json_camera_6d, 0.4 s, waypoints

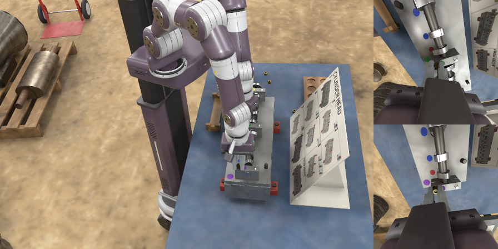R 165 127 1299, 12 71 69, 98 4 -21, 12. L 201 -9 1434, 13 71 69, 75 39 -54, 12. Base. Camera 1196, -12 -71 -69
{"right": {"position": [0.165, 0.127, 1.299], "rotation": [0.179, -0.702, 0.690, 0.976, 0.041, -0.212], "gripper": 0.012}, "left": {"position": [0.201, -0.009, 1.434], "rotation": [0.652, -0.586, 0.482, 0.748, 0.391, -0.537], "gripper": 0.012}, "base": [0.000, 0.000, 0.000]}

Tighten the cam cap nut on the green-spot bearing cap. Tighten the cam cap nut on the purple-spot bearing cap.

{"right": {"position": [0.165, 0.127, 1.299], "rotation": [0.900, -0.372, 0.227, 0.419, 0.597, -0.684], "gripper": 0.006}, "left": {"position": [0.200, -0.009, 1.433], "rotation": [0.988, -0.022, -0.152, -0.093, 0.704, -0.705], "gripper": 0.006}, "base": [0.000, 0.000, 0.000]}
